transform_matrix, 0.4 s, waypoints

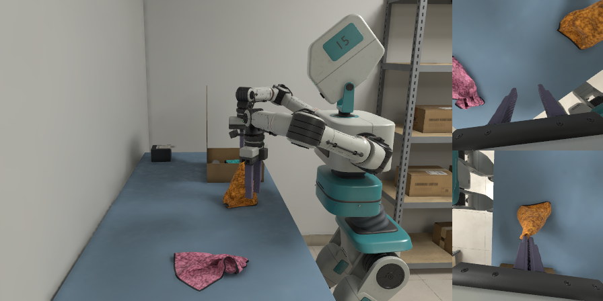R 413 -221 188, 0 0 -100, 100 -1 0, 2. L 403 113 146, 0 0 -100, -49 -87 0, 55. Base. Camera 527 1413 611, -2 -97 -24, -100 2 0
right matrix: 0.014 1.000 -0.002 0.413 1.000 -0.014 -0.002 -0.221 -0.002 -0.002 -1.000 0.188; gripper: 0.002
left matrix: 0.872 -0.489 0.002 0.403 -0.489 -0.872 0.001 0.113 0.001 -0.002 -1.000 0.146; gripper: 0.055
base: 0.000 0.000 0.000

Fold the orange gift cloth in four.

right matrix: -0.016 1.000 -0.002 0.407 1.000 0.016 -0.003 -0.256 -0.003 -0.002 -1.000 0.153
left matrix: 0.695 -0.719 0.001 0.406 -0.719 -0.695 0.003 0.080 -0.002 -0.003 -1.000 0.140
